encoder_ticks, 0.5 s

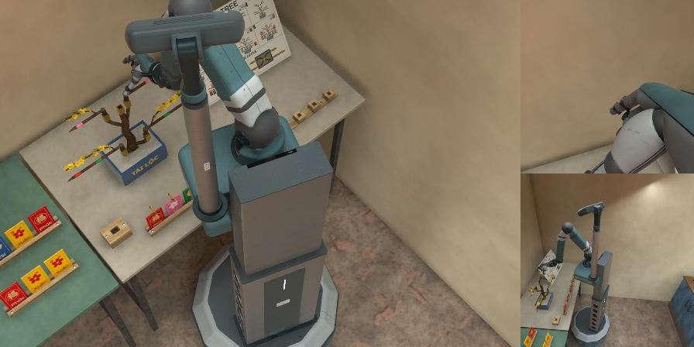R joints -27 29 141 -46 59, 476 253 420, 20 68 -71, 96 -28 0, 72, tips 15 -12 123, 15 106 124, 6 43 75. Torso joints 880. Base. Camera -868 344 2172, 45 -17 -88, -36 -93 -1
1741,2383,3651,1524,2715,72,15,-12,123,15,106,124,6,43,75,880,0,0,2048

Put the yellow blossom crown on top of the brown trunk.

1742,2384,3652,1522,2714,72,15,-12,124,15,106,124,6,43,75,880,-35,4,1876
